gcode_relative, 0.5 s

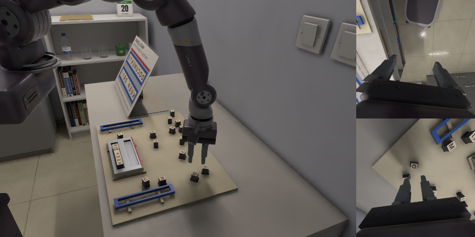R 21 -612 892, 0 2 -100, 20 98 2, 28. L 350 -17 1031, 0 0 -100, 0 100 0, 94. Base. Camera -559 -495 1381, 86 -8 -51, -9 -100 2

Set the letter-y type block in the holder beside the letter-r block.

T1 G91 G1 X-9.4 Y-22.1 Z-10.4 A-0.1 B0.0 C-2.3 S28.1
